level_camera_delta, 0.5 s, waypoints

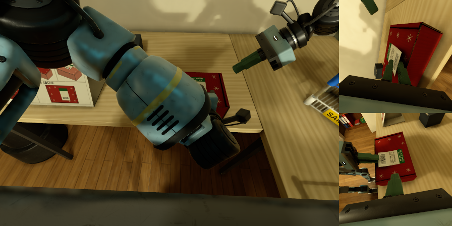R 209 280 358, -69 72 4, 4 -1 100, 0. L 90 338 287, 5 43 90, -2 90 -43, 14. Base. Head 2 56. Camera 1242, 0 83 56, 100 0 0

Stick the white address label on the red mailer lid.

R500500500500500500501 L499460482500500500500 B500500500
